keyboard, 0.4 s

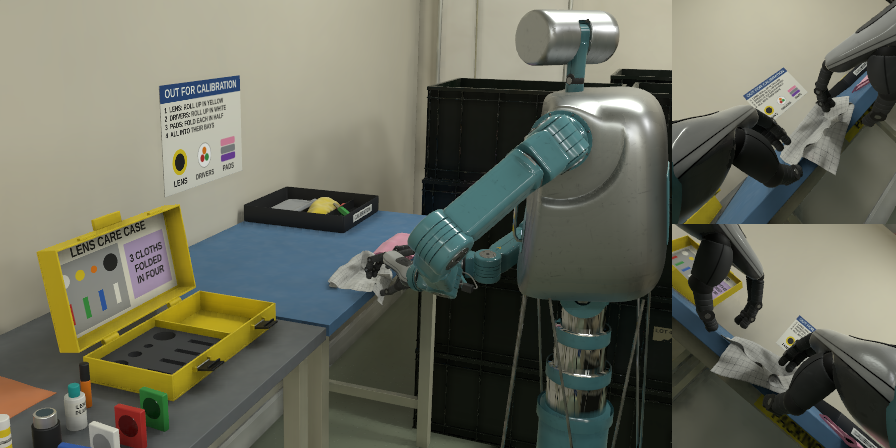R 160 630 1859, -78 60 18, -59 -80 14, 49, tips 15 15 124, 21 79 125, 4 78 125. L 106 615 1755, -47 71 52, 48 70 -53, 34, tips 15 -22 124, 21 -71 125, 4 -72 125. Base. Camera 1462, 0 26 97, 100 -1 0

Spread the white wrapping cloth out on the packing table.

R> a6 f1 x4 thumb 0 3 0 index 0 -2 0 middle 0 -1 0 L> x1
